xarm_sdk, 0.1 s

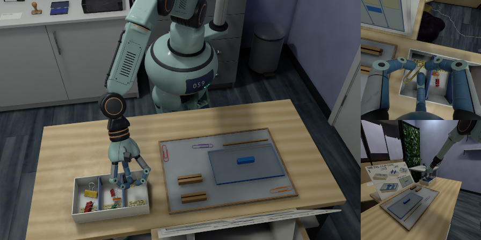R 470 -521 97, 57 -13 -81, -57 -77 -28, 21, tips 0 -20 132, 16 8 132, -16 9 132. Base. Camera 1047 -711 982, -59 37 -72, 54 84 -1
arm.set_servo_cartesian([469.6, -520.6, 96.7, -161.1, -30.6, -46.6])
arm.set_gripper_position(124)
arm.move_thumb(0.0, -19.8, 132.4)
arm.move_index(15.5, 7.8, 131.8)
arm.move_middle(-15.6, 9.0, 132.1)
base.move(0.0, 0.0, 0.0)

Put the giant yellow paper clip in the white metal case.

arm.set_servo_cartesian([469.6, -520.5, 66.7, -161.0, -30.6, -46.6])
arm.set_gripper_position(35)
arm.move_thumb(0.0, -14.8, 129.4)
arm.move_index(14.5, 5.8, 130.7)
arm.move_middle(-15.4, 5.0, 131.0)
base.move(0.1, -0.1, 0.0)
